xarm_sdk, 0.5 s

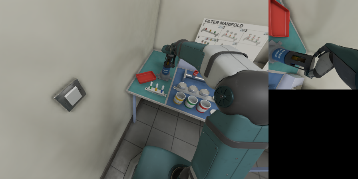R 690 251 217, 70 -27 -66, 37 93 0, 34, tips 15 13 124, 15 80 126, 6 45 63. Base. Camera 8 206 616, 57 27 -78, 43 -90 0
arm.set_servo_cartesian([689.8, 250.6, 216.7, 179.7, 48.5, 158.1])
arm.set_gripper_position(302)
arm.move_thumb(15.2, 13.3, 124.4)
arm.move_index(15.1, 80.0, 125.6)
arm.move_middle(6.4, 44.9, 62.7)
base.move(0.0, 0.0, 0.0)

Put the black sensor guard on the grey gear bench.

arm.set_servo_cartesian([690.0, 250.3, 219.6, 179.7, 51.9, 159.7])
arm.set_gripper_position(172)
arm.move_thumb(16.1, 28.7, 122.5)
arm.move_index(16.5, 63.6, 123.5)
arm.move_middle(6.4, 44.4, 63.0)
base.move(-0.1, 0.0, 0.0)
